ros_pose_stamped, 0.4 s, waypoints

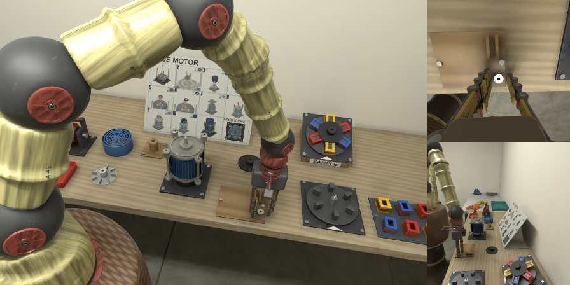R 521 -249 834, 0 0 -100, 38 -92 0, 32. Base. Camera -72 -399 1614, 66 36 -66, 51 -86 4
pose: {position: {x: 0.5210, y: -0.2485, z: 0.8342}, orientation: {x: -0.981, y: -0.196, z: -0.001, w: 0.002}}
gripper: {position: 0.0320}
base: {forward: 0.0000, left: 0.0000, turn_left: 0.000}

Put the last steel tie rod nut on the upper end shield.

pose: {position: {x: 0.5214, y: -0.2480, z: 0.8345}, orientation: {x: -0.981, y: -0.196, z: -0.001, w: 0.002}}
gripper: {position: 0.0150}
base: {forward: 0.0000, left: -0.0001, turn_left: 0.000}
